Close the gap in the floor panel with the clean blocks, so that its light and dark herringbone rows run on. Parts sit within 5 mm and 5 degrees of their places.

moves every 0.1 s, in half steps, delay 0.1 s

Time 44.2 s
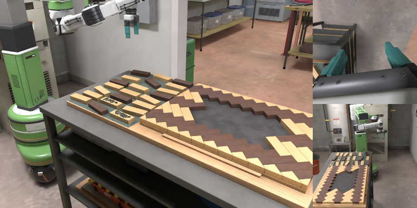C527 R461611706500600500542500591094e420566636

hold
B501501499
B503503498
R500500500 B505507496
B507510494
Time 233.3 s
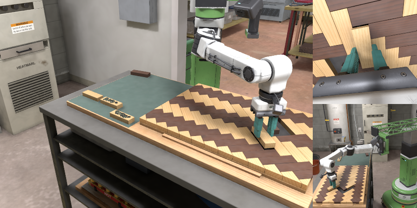C527 R587634457500600500400500490034e547578530

R499514502
R497516501
R498514499
R498508499
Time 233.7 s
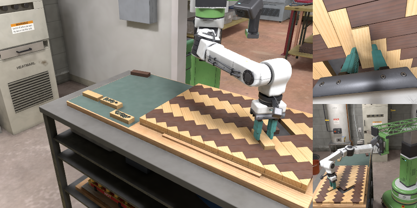C527 R587637458500600500400500490034e547579530

R500504500
R499502502500502500512
hold
R500500500
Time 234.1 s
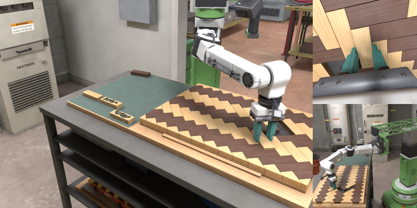C527 R587639457500600500400500490034e547580529

hold
R500500500
hold
hold
hold
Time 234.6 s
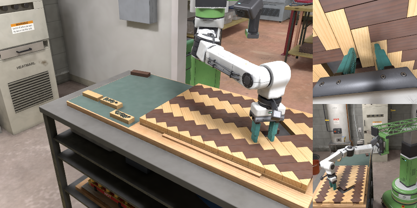C527 R587639457500600500400500491046e547580529

R492488507500498500500
R478476515500496500500
R454472530500494500500
R434480542500490500500
R416486555500488500500
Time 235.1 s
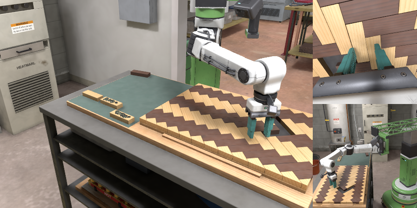C527 R582636460500600500401500488046e540577531

R408490562500488500500
R404492564500486500500
R402492563500486500500
R401494565503486499500
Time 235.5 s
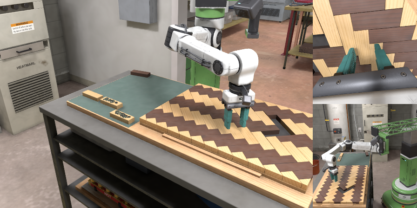C527 R564633472500600499402499479046e518572541

R401492565503486499500
R403494566500486500500
R402494563500486500500
R402494563502486501500
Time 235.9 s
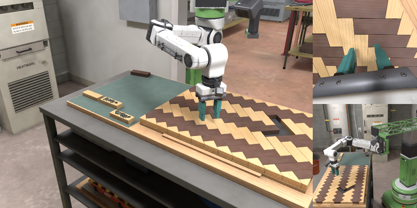C527 R544632485500600499405500470046e500570556

R404496564502488501500
R403498566502488501500
R402498563501486498500
R402496563501486498500
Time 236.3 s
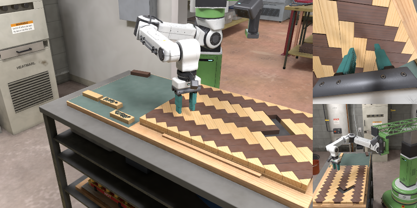C527 R523631499499600500408499461046e487569573

R404498564500486500500
R404500564502486501500
R402500563502486501500
R402500563500486500500
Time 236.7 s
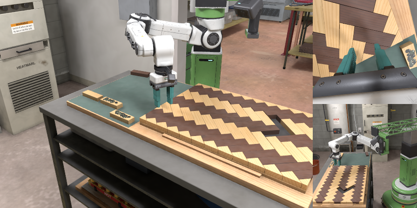C527 R503631512500600500413500451046e479570591

R402500563500488500500
R402502563500488500500
R404502564502486501500
R404502564502486501500
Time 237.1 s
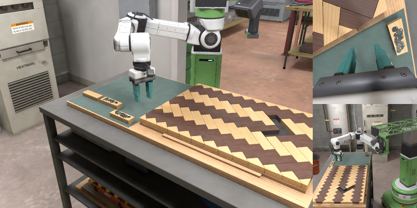C527 R482631525500600500418500443046e474572607

R404504564500486500500
R402504563500486500500
R402504563499486502500
R402504563499488502500
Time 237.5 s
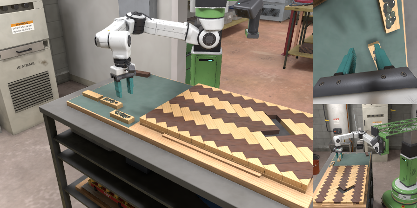C527 R462632538500600500424500435046e473574620

R401506565502488501500
R404506564502486501500
R405506563500486500500
R411510559500488500500
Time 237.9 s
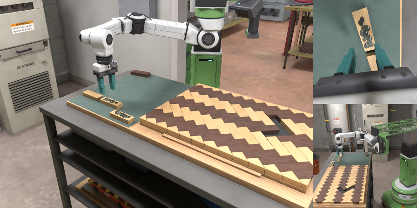C527 R442633551500600500430500428046e473576627

R423514550500490500500
R445516534501492503500
R464514524501494503500
R483508511
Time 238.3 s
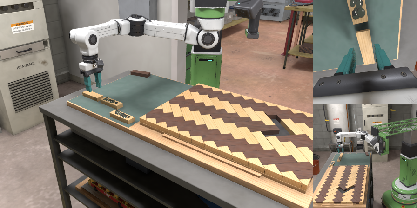C527 R426636561500600500436500423046e473579629

hold
hold
hold
hold
hold
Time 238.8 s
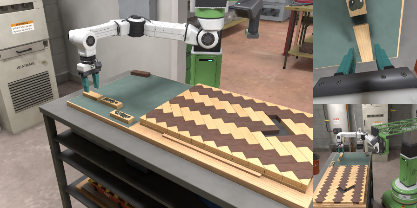C527 R423637563500600500437500422046e473580629

R502500501
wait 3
R501516498
R501530498498500499500
R501532498
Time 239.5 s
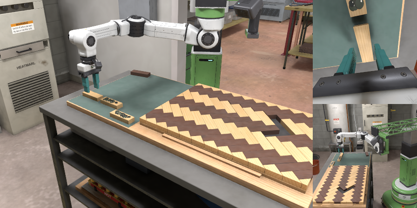C527 R424638563499600500437500422046e473580629

R500520500
R500510500
hold
R500500500
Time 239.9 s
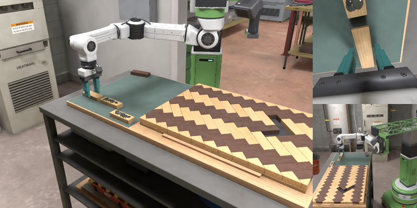C527 R424643562500600499437500422046e472583630

R500498500500500500480
hold
R500500500
hold
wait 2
